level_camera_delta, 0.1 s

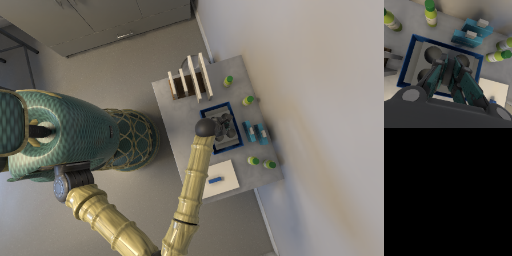R 148 970 88, 44 89 13, 30 -1 -95, 13. Base. Camera 1154, -1 100 8, 100 1 0

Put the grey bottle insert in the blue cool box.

R500540499501500500487 B500500500
